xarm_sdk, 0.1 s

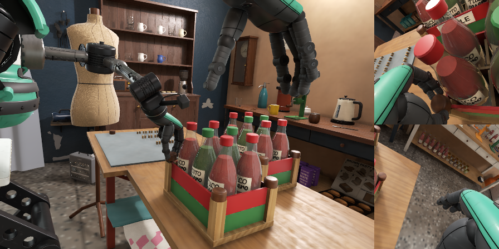R 354 -424 359, 0 1 -100, 94 -35 -1, 96, tips 15 -12 123, 21 106 124, 4 106 125, -13 107 122, -28 104 102. L 452 -66 134, 0 0 -100, -91 -42 0, 25, tips 17 -29 124, 23 -68 125, 6 -68 125, -10 -43 56, -22 -42 51. Base. Camera 93 -646 368, 57 80 -21, 82 -57 6
right.set_servo_cartesian([354.3, -423.5, 359.2, -179.6, -0.4, 69.4])
right.set_gripper_position(850)
right.move_thumb(15.0, -12.0, 123.1)
right.move_index(21.1, 105.7, 124.2)
right.move_middle(4.0, 106.2, 125.3)
right.move_ring(-12.5, 106.7, 121.6)
right.move_little(-28.1, 104.4, 102.2)
left.set_servo_cartesian([452.3, -65.7, 133.9, -179.9, -0.3, -65.3])
left.set_gripper_position(217)
left.move_thumb(16.7, -28.6, 123.8)
left.move_index(23.4, -68.2, 125.0)
left.move_middle(5.8, -68.2, 124.7)
left.move_ring(-9.9, -42.8, 55.6)
left.move_little(-21.9, -41.8, 50.9)
base.move(0.0, 0.0, 0.0)

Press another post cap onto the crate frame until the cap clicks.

right.set_servo_cartesian([354.6, -423.3, 359.2, -179.6, -0.4, 69.4])
right.move_thumb(14.9, -11.9, 123.1)
right.move_index(21.1, 105.6, 124.3)
right.move_middle(3.9, 106.2, 125.3)
right.move_ring(-12.6, 106.7, 121.6)
left.set_servo_cartesian([452.4, -65.8, 129.6, -179.9, -0.3, -65.3])
left.set_gripper_position(80)
left.move_thumb(20.7, -66.6, 105.8)
left.move_index(21.4, -48.2, 118.0)
left.move_middle(5.8, -50.2, 116.7)
left.move_ring(-10.7, -42.5, 55.8)
left.move_little(-21.4, -41.4, 51.4)
